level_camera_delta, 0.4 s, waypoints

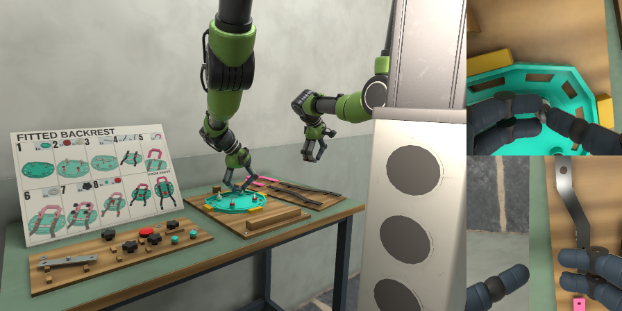R 312 240 1112, 4 100 4, -73 5 -68, 24, tips 0 -21 129, 12 20 131, -12 20 131. L 28 319 994, 11 99 2, 96 -11 27, 1, tips 0 9 129, 12 -10 131, -12 -9 131. Base. Camera 355, 0 19 98, 100 0 0

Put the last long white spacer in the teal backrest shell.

R500500500500500500499t500500500i500500500m500500500 L499505500500500500499t500497498i500503499m500501500 B500500500
